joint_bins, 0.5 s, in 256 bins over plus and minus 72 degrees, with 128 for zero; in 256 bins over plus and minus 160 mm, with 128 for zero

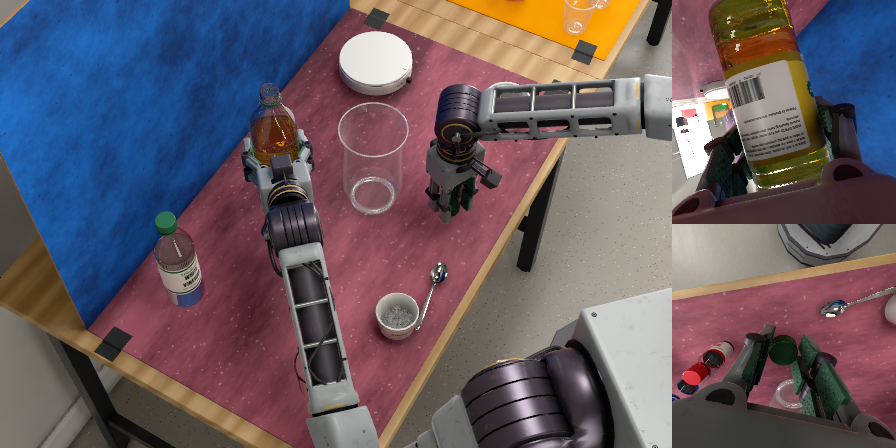R joints 88 -4 -106 62 -86 75 -134, 585 138 98, 0 -1 -100, -34 94 -1, 34. L joints 4 27 8 109 31 -44 -3, 693 417 203, 94 -5 -33, 6 100 1, 75. Torso joints 343. Camera -356 546 1527, 55 -12 -83, -25 -97 -3

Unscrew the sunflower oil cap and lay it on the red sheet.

120 124 124 120 124 122 125 0 131 126 128 125 123 128 130 162 128
